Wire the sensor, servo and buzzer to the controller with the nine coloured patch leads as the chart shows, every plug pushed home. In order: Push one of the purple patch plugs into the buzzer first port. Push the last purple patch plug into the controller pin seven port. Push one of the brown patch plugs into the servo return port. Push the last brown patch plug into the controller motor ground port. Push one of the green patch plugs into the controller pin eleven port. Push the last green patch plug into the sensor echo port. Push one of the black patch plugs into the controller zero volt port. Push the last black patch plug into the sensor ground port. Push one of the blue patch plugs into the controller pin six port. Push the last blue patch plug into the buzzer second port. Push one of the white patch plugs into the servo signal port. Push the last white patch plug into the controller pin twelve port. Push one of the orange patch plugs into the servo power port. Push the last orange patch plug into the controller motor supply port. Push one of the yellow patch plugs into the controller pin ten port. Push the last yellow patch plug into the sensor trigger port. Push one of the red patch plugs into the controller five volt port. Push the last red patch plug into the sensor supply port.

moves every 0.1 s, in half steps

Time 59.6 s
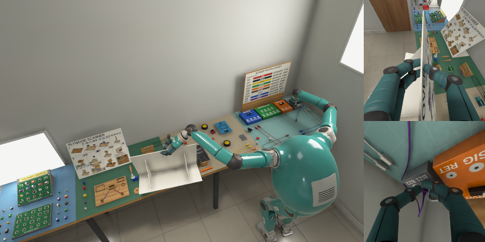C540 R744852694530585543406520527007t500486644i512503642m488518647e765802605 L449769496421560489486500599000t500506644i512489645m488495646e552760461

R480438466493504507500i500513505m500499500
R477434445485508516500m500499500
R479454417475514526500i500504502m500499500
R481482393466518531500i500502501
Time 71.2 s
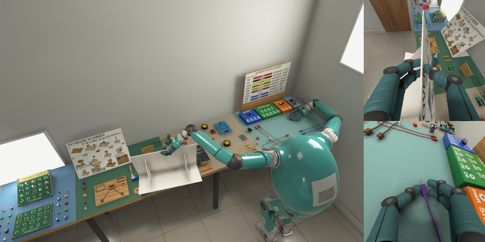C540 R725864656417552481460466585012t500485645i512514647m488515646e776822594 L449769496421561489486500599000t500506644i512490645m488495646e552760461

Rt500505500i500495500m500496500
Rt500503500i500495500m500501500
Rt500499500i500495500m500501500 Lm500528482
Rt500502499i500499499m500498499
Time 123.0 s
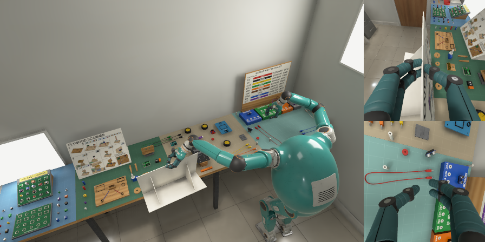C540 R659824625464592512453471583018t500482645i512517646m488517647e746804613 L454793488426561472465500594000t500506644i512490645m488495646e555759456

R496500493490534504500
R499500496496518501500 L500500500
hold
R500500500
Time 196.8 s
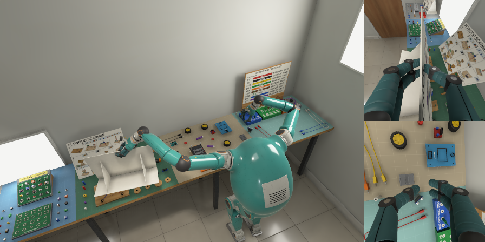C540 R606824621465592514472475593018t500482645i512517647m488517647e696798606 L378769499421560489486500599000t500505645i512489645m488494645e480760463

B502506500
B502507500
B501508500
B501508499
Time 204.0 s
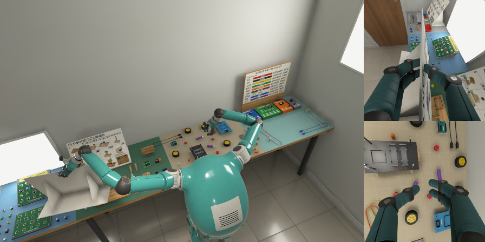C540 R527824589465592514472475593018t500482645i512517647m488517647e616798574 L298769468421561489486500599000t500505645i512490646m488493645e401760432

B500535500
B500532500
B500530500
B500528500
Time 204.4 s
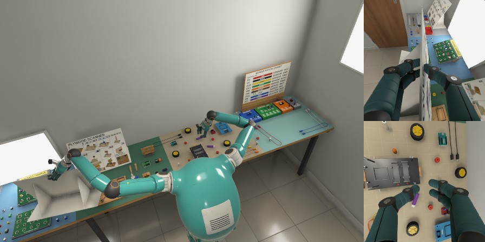C540 R511824584465592514472475593018t500482645i512517647m488517647e602798570 L283769463421560489486500599000t500505645i512490646m488493645e387760428

B500526500
B500523500
B500518500
B500515500
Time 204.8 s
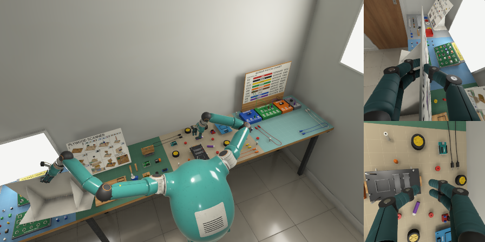C540 R503824582465593514472475593018t500482645i512517647m488517647e593798567 L275769460421561489486500599000t500505645i512490646m488493645e377760425

B500511500
B500507500
hold
hold
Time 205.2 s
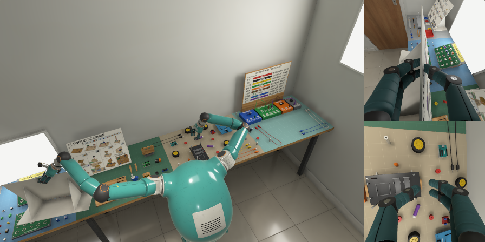C540 R500824581465593514472475593018t500482645i512517647m488517647e590798566 L272769459421561489486500599000t500505645i512490646m488493645e374760423

hold
hold
hold
hold
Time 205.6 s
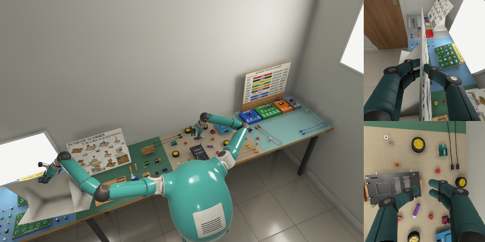C540 R500824581465592514472475593018t500482645i512517647m488517647e590798566 L272769459421560489486500599000t500505645i512490646m488493645e374760423

hold
R488500519
R473500538
R458500557 Li500522487
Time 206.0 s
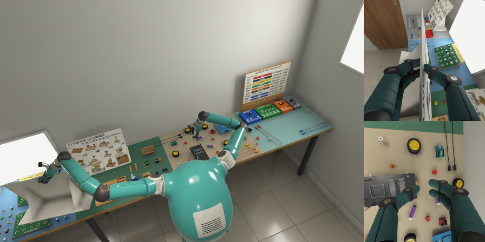C540 R496824586465593514472475593018t500482645i512517647m488517647e586799568 L272769459421560489486500599000t500505645i512490646m488493645e374760423

R445500574
R436500587500498497500
R433502593499498493500
R433516593498498483500
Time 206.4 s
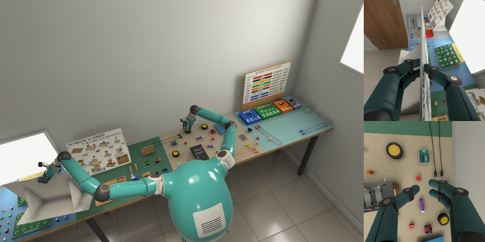C540 R483825605469594512470478593018t500482645i512517647m488517647e569801575 L272769459421560489486500599000t500505645i512490645m488493645e374760423

R435534589496498474500
R441558575493500469500
R453578561493500469500
R465586545494500473500
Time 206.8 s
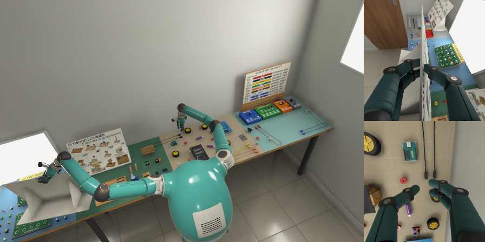C540 R472839621490599505466492594018t500482645i512517647m488517647e541799578 L272769459421560489486500599000t500505645i512490645m488493645e374760423

R477582529497500479500
R489568515499500487500
R498548507
R501528501
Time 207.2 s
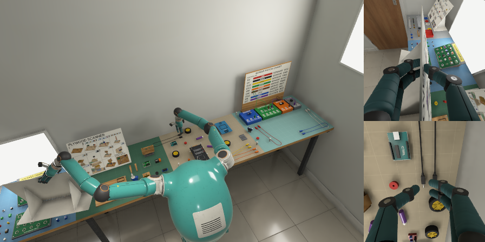C540 R470852623498600503465496594018t500482645i512517647m488517647e530803577 L272769459421560489486500599000t500505645i512490645m488493645e374760423

R500512500
hold
hold
R503520500
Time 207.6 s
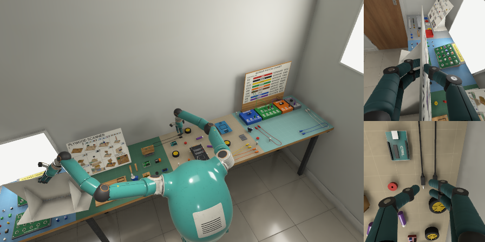C540 R470853623498600504465496594018t500482645i512517647m488517647e530804577 L272769459421560489486500599000t500505645i512490645m488493645e374760423

R504542499499498499500
R504550499e504518499
R500542500
R500532500
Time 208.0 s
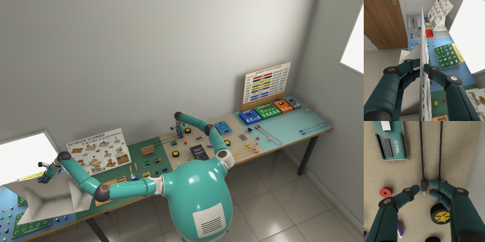C540 R470863623499600503464497593018t500482645i512517647m488517647e531808576 L272769459421560489486500599000t500505645i512490645m488493645e374760424

R500522500
R500512500
R500504500
Rt500500501 Li500522489
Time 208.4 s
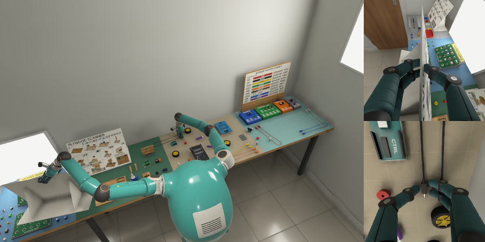C540 R471864623499600503464497593018t500482645i512517647m488517647e530809576 L272769459421560489486500599000t500505645i512490645m488493645e374760423

hold
Rt500503501i500496500m500496500
Rt500504500i500495500m500495500
Rt500505500i500495500m500495500
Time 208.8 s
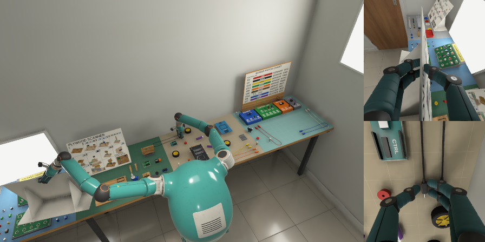C540 R471864623499600503464497593013t500484646i512514647m488514647e530809576 L272769459421560489486500599000t500505645i512489645m488493645e374760424

Rt500505500i500495500m500495500
Rt500505500i500495500m500495500
Rt500501499i500499499m500499499
Rt500513494i500490496m500490496
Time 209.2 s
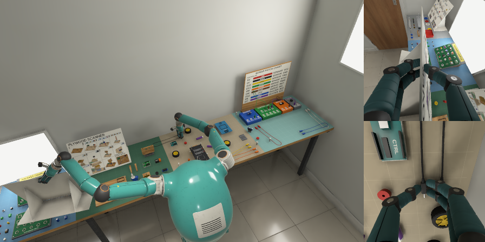C540 R470864623499600503464497593010t500485646i512512647m488512647e530809576 L272769459421560489486500599000t500505645i512489645m488493645e374760424

Rt500525486i500481490m500481490
R501502501t500533479i500475486m500475486
R501482501t500531481m500476487
R501454501i500475487m500476487
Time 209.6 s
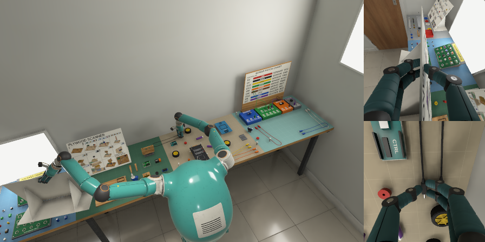C540 R471862623499600503464497593006t500488644i512510646m488511646e531809576 L272769459421560489486500599000t500505645i512489645m488493645e374760424

R500424500
R500406500
R500392500
R501382499504498502500
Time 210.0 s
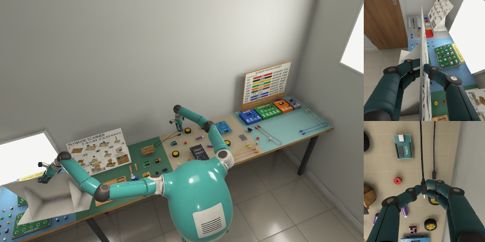C540 R470841623498600504464496593005t500488644i512510646m488510646e529799577 L272769459421560489486500599000t500505645i512489645m488493645e374760423

R501376499511494506500e511434501
R503378497518488511500e528438501
R503378497527480518500
R504380496537472523500
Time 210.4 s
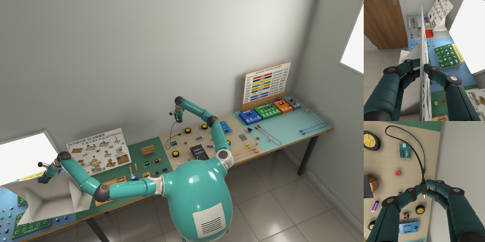C540 R470814623487597520455476586005t500488644i512510646m488510646e536787577 L272769459421560489486500599000t500505645i512489645m488493645e374760423

R504380496548466524500
R504382496557464524500
R504382496564462520500
R504384496569460516500e574480490
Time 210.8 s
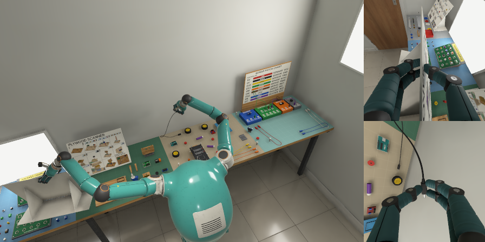C540 R471787623463576553442436551005t500488644i512510646m488511646e552782576 L272769459421560489486500599000t500505645i512489645m488493645e374760423

R503384494573462509500
R504384496578464505500
R503384494577468498500
R503384494573474491500
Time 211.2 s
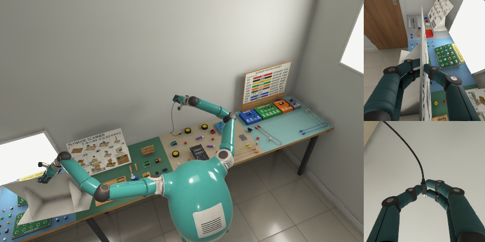C540 R471761623445539574436424493005t500488644i512510646m488511646e565779574 L272769459421560489486500599000t500505645i512489645m488493645e374760423

R503382492566478483500
R505382490559482476500e511460485
R513386491548486470500e504444480
R522388491540488464500e495442480
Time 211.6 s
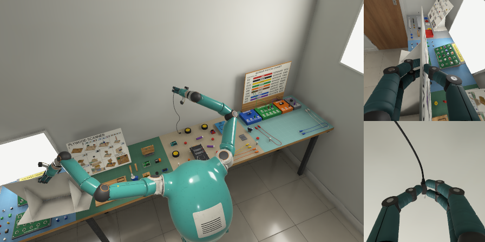C540 R473735621441520578426448457005t500488644i512510646m488511646e567770570 L272769459421560489486500599000t500505645i512489645m488493645e374760423

R530392492533490465500e494444478
R536402495527492467500
R543406494524494470500
R546412494521494473500
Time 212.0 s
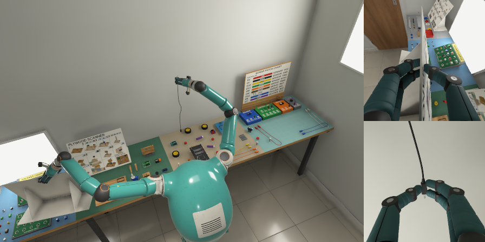C540 R481714619441519578420476445005t500488644i512510646m488511646e566759566 L272769459421560489486500599000t500505645i512489645m488493645e374760423

R553414493520494474500
R559420490518496478500
R568430492517496480500
R580436495515496481500
